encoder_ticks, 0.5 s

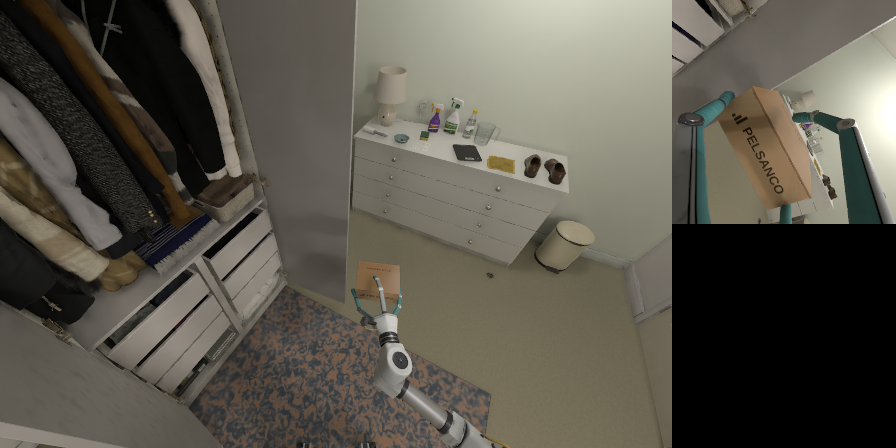R joints 10 39 -44 126 -41 -52 132, 610 -146 141, 99 9 -8, 12 -86 50, 132, tips 0 -89 201, 19 10 199, -90 56 195. Torso joints 392. Base. Head 0 46. Camera 67 -9 1002, 70 0 -72, 0 -100 0
2163,2494,1552,3480,1587,1459,3546,132,0,-89,201,19,10,199,-90,56,195,392,0,0,2048,2048,2568

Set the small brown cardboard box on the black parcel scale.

2161,2496,1556,3479,1586,1462,3550,117,0,-78,204,19,11,199,-77,42,202,392,13,-8,2045,2047,2568
